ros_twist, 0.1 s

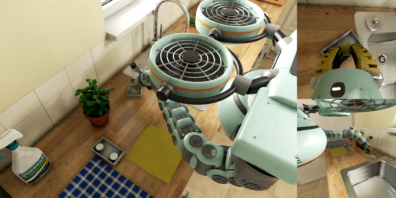R -3 -564 971, -24 -61 -75, -96 2 29, 22. Camera 600 -97 1725, -55 -36 -76, -56 83 1

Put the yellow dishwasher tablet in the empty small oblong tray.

twist: {linear: {x: -0.013, y: -0.022, z: -0.016}, angular: {x: 0.00, y: 0.00, z: 0.00}}
gripper: {position: 0.018}
